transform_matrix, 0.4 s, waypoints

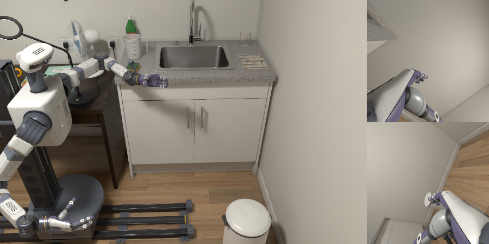R 294 -442 705, 67 73 10, 72 -62 -31, 96, tips 15 -12 123, 21 106 124, 4 106 125, -13 107 122, -28 104 102. L 600 126 1009, 27 -95 13, -96 -28 -8, 96, tips 15 12 123, 21 -106 124, 4 -106 125, -13 -107 122, -28 -104 102. Base. Camera 712 -1296 1766, 2 81 -58, 100 -3 -1
right matrix: 0.167 0.723 0.670 0.294 -0.283 -0.616 0.735 -0.442 0.944 -0.313 0.102 0.705; gripper: 0.096; thumb: 0.015 -0.012 0.123; index: 0.021 0.106 0.124; middle: 0.004 0.106 0.125; ring: -0.013 0.107 0.122; little: -0.028 0.104 0.102
left matrix: -0.114 -0.955 0.272 0.600 0.104 -0.284 -0.953 0.126 0.988 -0.081 0.132 1.009; gripper: 0.096; thumb: 0.015 0.012 0.123; index: 0.021 -0.106 0.124; middle: 0.004 -0.106 0.125; ring: -0.013 -0.107 0.122; little: -0.028 -0.104 0.102
base: 0.000 0.000 0.000

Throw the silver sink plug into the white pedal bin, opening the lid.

right matrix: 0.168 0.723 0.671 0.294 -0.283 -0.616 0.735 -0.442 0.944 -0.313 0.101 0.705
left matrix: -0.157 -0.974 0.162 0.654 -0.088 -0.149 -0.985 0.150 0.984 -0.169 -0.062 1.053
